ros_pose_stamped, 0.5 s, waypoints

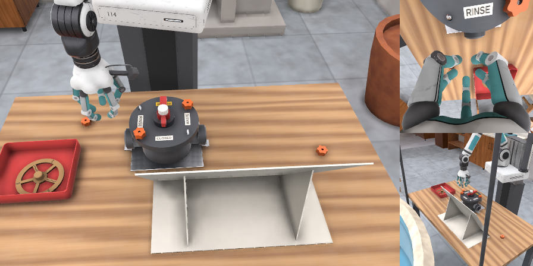R 434 -1 135, 1 1 -100, 69 -73 0, 40, tips 0 -28 147, 27 -8 147, 17 23 146, -17 22 146, -26 -9 147. Camera 969 345 724, -64 -11 -76, -17 99 1
pose: {position: {x: 0.4338, y: -0.0011, z: 0.1347}, orientation: {x: -0.929, y: -0.369, z: -0.004, w: 0.003}}
gripper: {position: 0.0399}
thumb: {thumb_x: 0.0000, thumb_y: -0.0278, thumb_z: 0.1467}
index: {index_x: 0.0268, index_y: -0.0083, index_z: 0.1468}
middle: {middle_x: 0.0167, middle_y: 0.0226, middle_z: 0.1465}
ring: {ring_x: -0.0167, ring_y: 0.0224, ring_z: 0.1463}
little: {little_x: -0.0264, little_y: -0.0086, little_z: 0.1466}

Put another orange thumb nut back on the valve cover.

pose: {position: {x: 0.3994, y: -0.0756, z: 0.1001}, orientation: {x: -0.703, y: -0.711, z: -0.002, w: 0.000}}
gripper: {position: 0.0397}
index: {index_x: 0.0265, index_y: -0.0082, index_z: 0.1468}
middle: {middle_x: 0.0167, middle_y: 0.0227, middle_z: 0.1464}
ring: {ring_x: -0.0168, ring_y: 0.0225, ring_z: 0.1462}
little: {little_x: -0.0261, little_y: -0.0089, little_z: 0.1465}
